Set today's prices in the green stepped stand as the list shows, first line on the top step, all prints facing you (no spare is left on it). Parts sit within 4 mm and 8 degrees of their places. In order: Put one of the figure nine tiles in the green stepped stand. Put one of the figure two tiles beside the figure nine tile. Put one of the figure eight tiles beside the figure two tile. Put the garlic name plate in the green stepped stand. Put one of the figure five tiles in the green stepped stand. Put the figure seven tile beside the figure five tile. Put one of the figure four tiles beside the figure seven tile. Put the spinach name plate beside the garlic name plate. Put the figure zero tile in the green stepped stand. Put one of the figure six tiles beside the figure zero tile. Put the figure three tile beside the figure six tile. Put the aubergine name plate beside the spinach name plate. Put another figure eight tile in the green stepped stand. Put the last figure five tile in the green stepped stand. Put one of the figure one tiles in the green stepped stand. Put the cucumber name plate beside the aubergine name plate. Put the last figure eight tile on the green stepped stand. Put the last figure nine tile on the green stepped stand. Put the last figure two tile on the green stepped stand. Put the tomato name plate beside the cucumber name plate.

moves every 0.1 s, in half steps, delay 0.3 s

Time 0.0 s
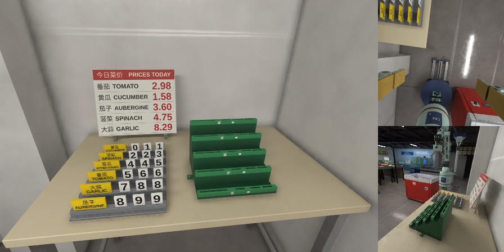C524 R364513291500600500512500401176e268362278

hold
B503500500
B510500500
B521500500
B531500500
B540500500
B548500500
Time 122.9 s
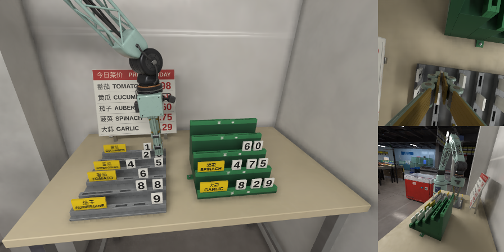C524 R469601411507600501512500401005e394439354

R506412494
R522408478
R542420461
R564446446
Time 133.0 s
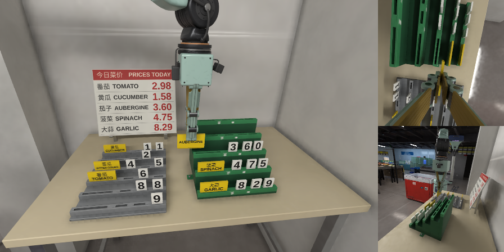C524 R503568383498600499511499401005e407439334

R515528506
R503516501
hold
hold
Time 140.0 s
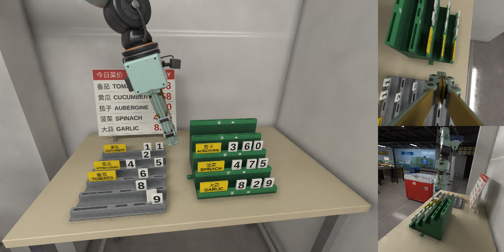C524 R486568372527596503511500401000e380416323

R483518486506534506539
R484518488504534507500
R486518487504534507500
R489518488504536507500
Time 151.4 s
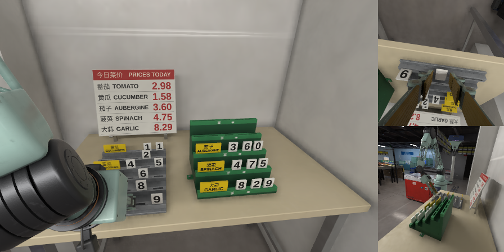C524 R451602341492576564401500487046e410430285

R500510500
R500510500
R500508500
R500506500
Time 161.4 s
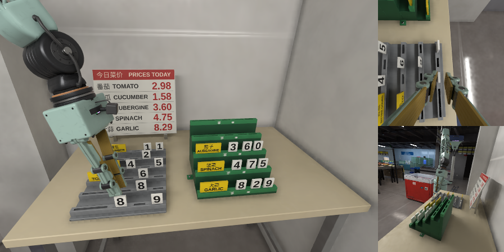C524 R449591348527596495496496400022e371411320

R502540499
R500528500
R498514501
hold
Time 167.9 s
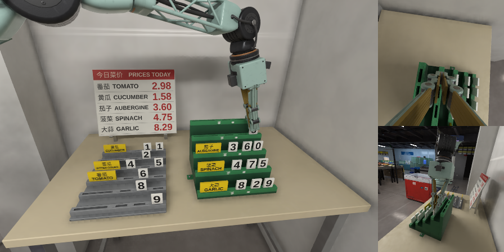C524 R559571408528596503512500401005e432480350

hold
hold
hold
hold
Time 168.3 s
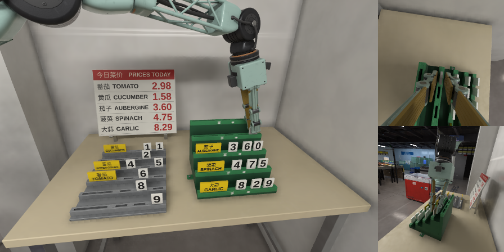C524 R559572408528596503512500401022e433481350

R498482501
R490464499
R463454495499500503500
R436462492
R413480491
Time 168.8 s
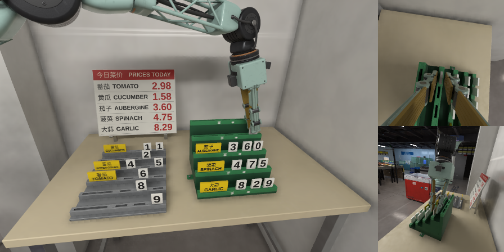C524 R559571408528596503512500401022e432480350

R399498487499500503500
R396510486498500505500
R397510488498500508500
R397510488
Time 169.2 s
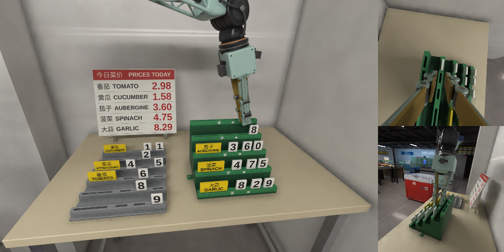C524 R547563407527596503512500401022e422463347

R397512488498500508500
R397514488499500510500
R399516487
R401520486499502510500
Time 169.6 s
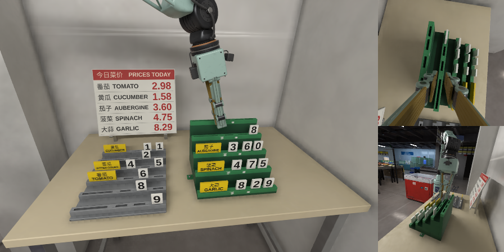C524 R524566404526596503512500401022e407444343

R401524486
R403530485499500510500
R404534484499500510500
R412546485498500508500
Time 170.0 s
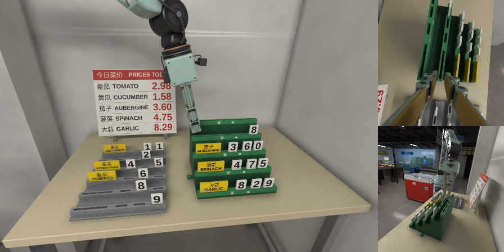C524 R501569401524597503512500401022e394432341

R418558488498500508500
R437570489
R458580491499500507500
R479578496
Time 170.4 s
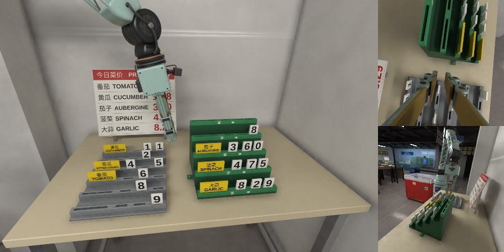C524 R480578398521598503512500401022e385425339

R493564499
R498546501499500503500
R500530500
R500512500
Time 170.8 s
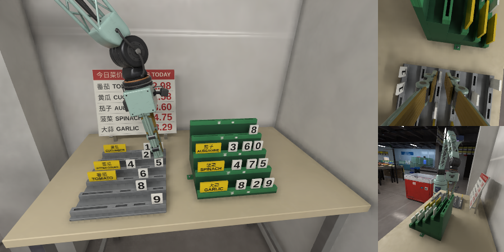C524 R470594396518598503512500401022e387428343

R500504500
hold
hold
R500500500500500500478
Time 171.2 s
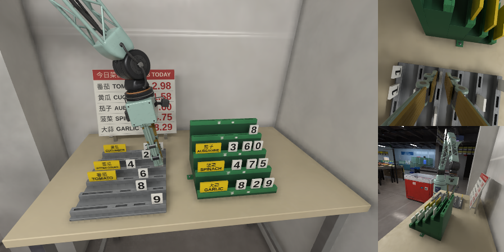C524 R470601396517598502512500401022e391432346

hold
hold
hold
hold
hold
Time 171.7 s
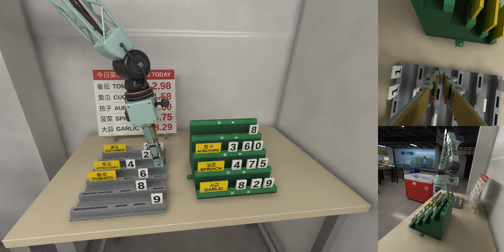C524 R470601396517598502512500401005e391432346

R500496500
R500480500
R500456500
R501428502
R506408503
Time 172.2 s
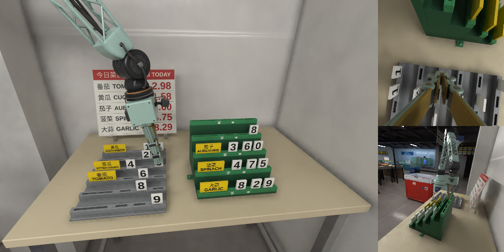C524 R470600396517598502512500401005e390432345

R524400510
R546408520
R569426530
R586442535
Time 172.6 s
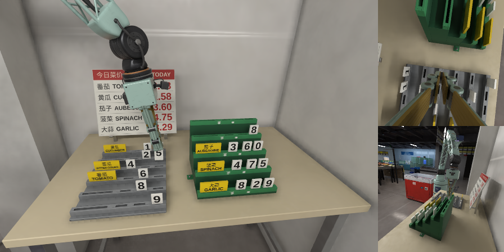C524 R471583396518598503512501401005e384425341

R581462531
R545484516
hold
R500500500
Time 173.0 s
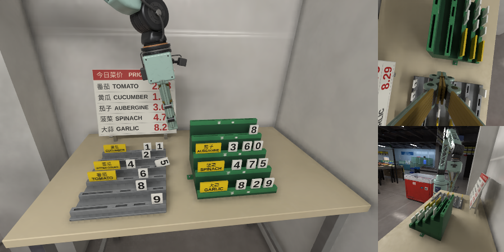C524 R486568403516599502512500401000e387427340

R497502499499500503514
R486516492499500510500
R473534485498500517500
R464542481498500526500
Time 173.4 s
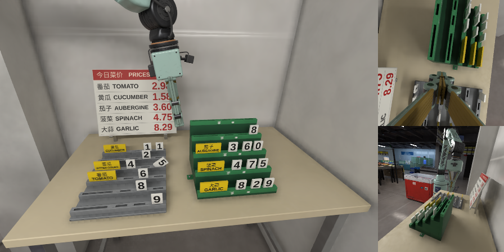C524 R489566404516599502512500401000e390429342

R462550480497500536500
R463556479496500539500
R467562482496500539500
R474566487497500531500
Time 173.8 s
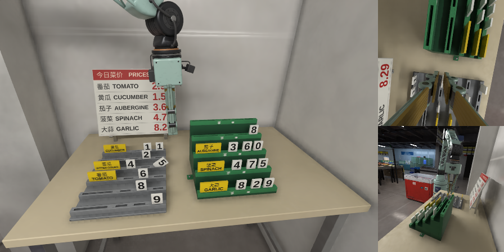C524 R483574401501600500512500401014e394433342

R483564489496500523500
R490550494498500513500
R496532497
R497514499
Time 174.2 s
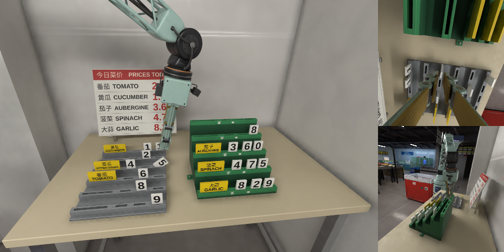C524 R477587397478598497512500401014e407445345

hold
hold
hold
R500504500
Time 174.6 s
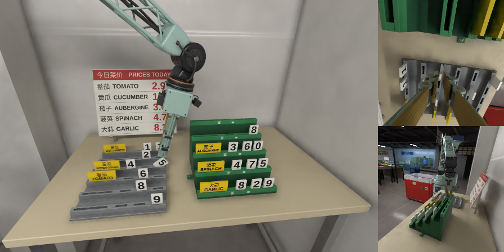C524 R476593397474597497512500401014e411450347

R500506500
R500508500
R498510501
R500510500
R500510500
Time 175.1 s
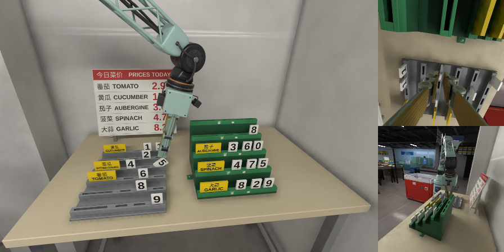C524 R476593397474597497512500401014e411450347

R500508500
R500510500
R500510500
R500510500
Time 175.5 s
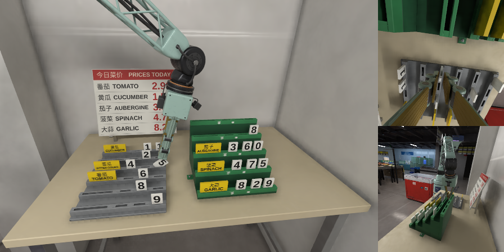C524 R476596397474597497512500401014e412451347

R500510500
R500510500
R500510500
R500510500
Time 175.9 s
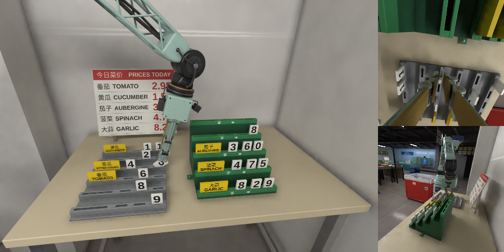C524 R476598397474597497512500401014e413452348

R500510500
R499510498
R499508498
R500506500
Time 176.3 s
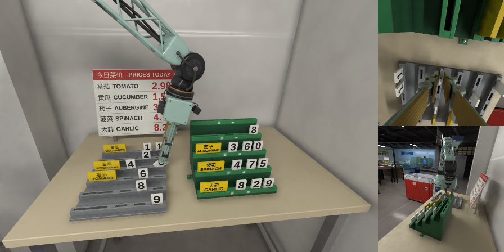C524 R476600397474597497512500401014e413453348

hold
hold
R500500500500500500486
hold
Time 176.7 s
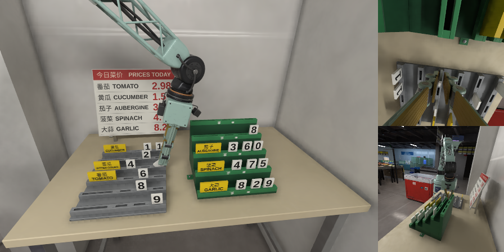C524 R476602397474597497512500401014e414454348

hold
hold
hold
R500498500
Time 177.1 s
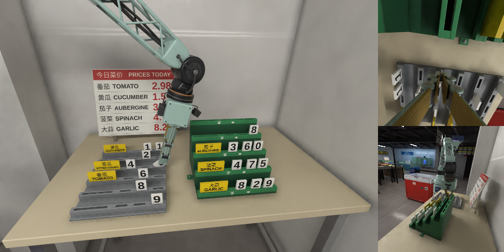C524 R476602397474597497512500401005e414454348

R500494500
R500488500
R500482500
R500468500
R500450500
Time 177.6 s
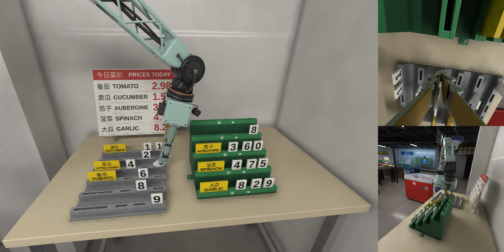C524 R476601397474597497512500401005e414454348

R500428500
R500408500501500497500
R517400502500500488500
R537400505502500478500
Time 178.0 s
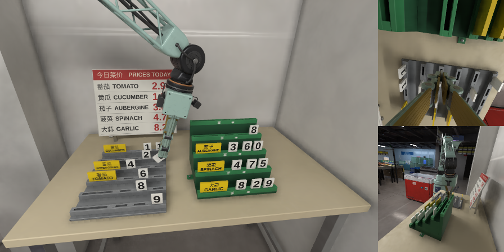C524 R476592397475597497512500401005e411450347

R562420509502500471500
R585444513502500467500
R597464515505500463500
R597472515505500459500
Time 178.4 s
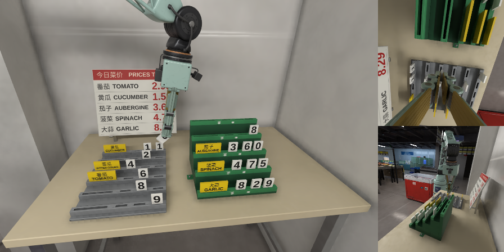C524 R481571397486599499511500401005e403439342

R594474512505500456500
R593474515505500456500
R594474512505500456500
R595474514505500456500
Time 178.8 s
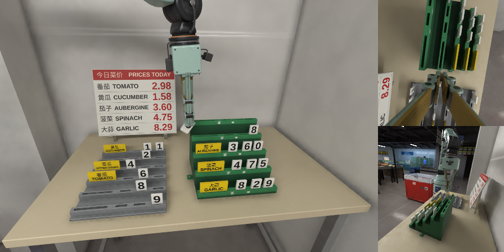C524 R502562400511599501511500401005e400436341

R599472514505500456500
R604472514506500458500
R604486514505498460500
R602508514506498465500
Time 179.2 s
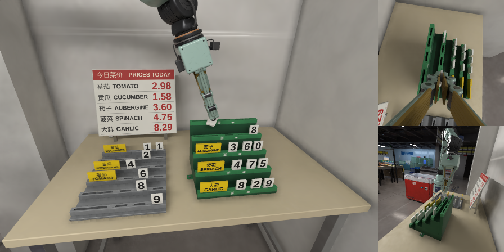C524 R522557403538592504511500401005e397434340

R577534512504500475500
R542556506501500486500
R517556502
R504544500
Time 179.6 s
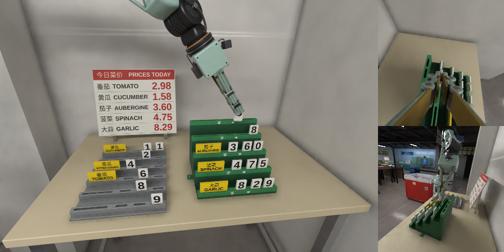C524 R544555406558581507512500401005e402439342

R500524500
R497510499
hold
hold
